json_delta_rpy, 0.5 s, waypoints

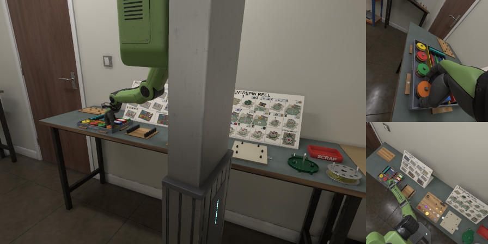R 625 -305 32, 0 0 -100, 94 -34 0, 44, tips 15 16 125, 24 75 126, 6 75 126, -10 43 55. Base. Camera -297 469 455, 45 -83 -32, -87 -49 3

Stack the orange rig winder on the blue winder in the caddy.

{"arm": {"position": {"x": 0.1, "y": -0.2, "z": 0.3}, "rotation": {"roll": 0.1, "pitch": 0.0, "yaw": 0.0}, "grip": 0.53, "thumb": {"thumb_x": 0.0, "thumb_y": -3.0, "thumb_z": 0.0}, "index": {"index_x": 0.0, "index_y": 4.4, "index_z": 0.0}, "middle": {"middle_x": 0.0, "middle_y": 4.8, "middle_z": 0.0}, "ring": {"ring_x": 0.0, "ring_y": -2.0, "ring_z": 5.0}}, "base": {"forward": -0.1, "left": 0.0, "turn_left": 0.0}}
